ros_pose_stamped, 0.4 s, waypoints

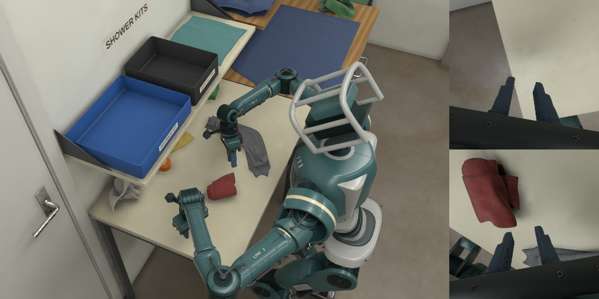R 405 -69 860, -19 21 -96, 65 -71 -28, 34. L 398 289 890, 7 -3 -100, -42 -91 0, 30. Base. Camera -55 982 2255, 28 -59 -76, -91 -41 -1
right_pose: {position: {x: 0.4049, y: -0.0687, z: 0.8600}, orientation: {x: -0.923, y: -0.357, z: 0.050, w: 0.134}}
right_gripper: {position: 0.0336}
left_pose: {position: {x: 0.3978, y: 0.2889, z: 0.8900}, orientation: {x: 0.975, y: -0.217, z: 0.040, w: 0.008}}
left_gripper: {position: 0.0303}
base: {forward: 0.0000, left: 0.0000, turn_left: 0.000}

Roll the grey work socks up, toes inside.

right_pose: {position: {x: 0.3248, y: -0.1104, z: 0.8454}, orientation: {x: -0.956, y: -0.294, z: 0.001, w: 0.005}}
left_pose: {position: {x: 0.3979, y: 0.2888, z: 0.8904}, orientation: {x: 0.975, y: -0.217, z: 0.040, w: 0.008}}
base: {forward: 0.0000, left: -0.0002, turn_left: 0.000}
